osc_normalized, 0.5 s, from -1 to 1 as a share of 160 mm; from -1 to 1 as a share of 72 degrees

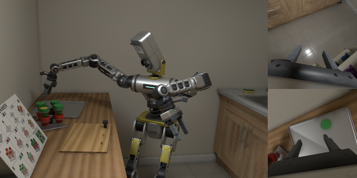R 248 -761 132, 12 -31 -94, -94 -35 0, 74. L 572 298 179, 11 58 -81, 98 -19 0, 72. Base. Camera 1516 439 607, -90 -36 -24, -38 92 4

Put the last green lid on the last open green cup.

[-0.307, -0.447, -0.285, -0.005, -0.001, -0.178, -0.35, 0.000, 0.000, 0.000, 0.000, 0.000, 0.000, -0.30, 0.000, 0.000, 0.000]
